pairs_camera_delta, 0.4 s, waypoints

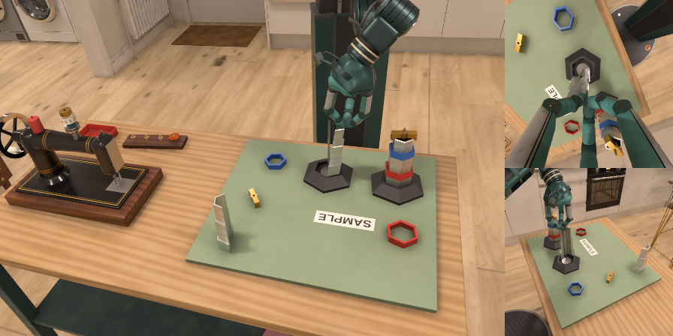R 209 -104 926, 4 73 69, 97 -18 13, 0, tips 0 -11 153, 3 2 149, -3 2 150. Base. Camera 713, -11 -76 -64

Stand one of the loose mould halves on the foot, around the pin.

position x=-13 y=+1 z=+7 rotation rx=+0.2 ry=+0.0 rz=+0.1 grip=+24 thumb thumb_x=+0 thumb_y=+31 thumb_z=-22 index index_x=-16 index_y=-17 index_z=-16 middle middle_x=+18 middle_y=-19 middle_z=-18 | base forward=+0 left=+0 turn_left=+0.0
